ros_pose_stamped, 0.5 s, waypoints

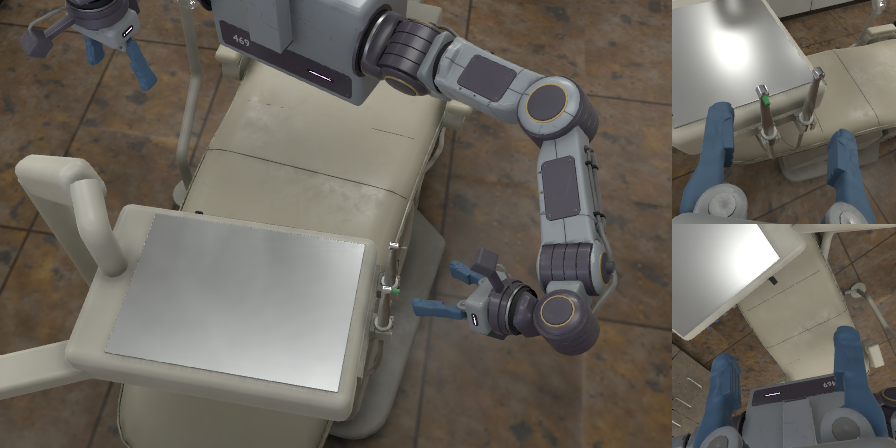R 366 -38 1201, 0 0 -100, 0 -100 0, 72. L 344 428 1015, -4 -88 -47, -96 16 -22, 72. Base. Camera 780 551 1880, -44 -29 -85, -52 85 -2
right_pose: {position: {x: 0.3658, y: -0.0384, z: 1.2013}, orientation: {x: -1.000, y: 0.000, z: 0.000, w: 0.000}}
right_gripper: {position: 0.0720}
left_pose: {position: {x: 0.3441, y: 0.4276, z: 1.0150}, orientation: {x: 0.511, y: -0.690, z: 0.399, w: 0.322}}
left_gripper: {position: 0.0720}
base: {forward: 0.0000, left: 0.0000, turn_left: 0.000}

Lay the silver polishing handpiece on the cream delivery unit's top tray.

right_pose: {position: {x: 0.3657, y: -0.0384, z: 1.2012}, orientation: {x: -1.000, y: 0.000, z: 0.000, w: 0.000}}
left_pose: {position: {x: 0.3489, y: 0.4307, z: 0.9846}, orientation: {x: 0.580, y: -0.572, z: 0.452, w: 0.364}}
base: {forward: -0.0002, left: -0.0002, turn_left: 0.000}
